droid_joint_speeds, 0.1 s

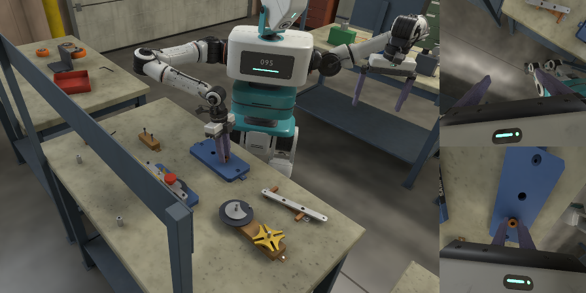R joints 96 43 -107 125 83 -66 18, 375 -104 40, 9 19 -98, -90 43 0, 26. L joints 15 119 13 113 128 -102 27, 296 393 313, 0 0 -100, 0 -100 0, 128. Torso joints 374. Base. Camera 1364 60 862, -78 -15 -61, -21 98 3

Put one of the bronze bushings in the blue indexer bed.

[0.00, 0.00, 0.00, 0.01, 0.00, 0.00, 0.01, 1.00, 0.01, 0.00, 0.00, 0.00, 0.00, -0.01, 0.00, 0.00, -0.001, 0.000, 0.000, 0.00]
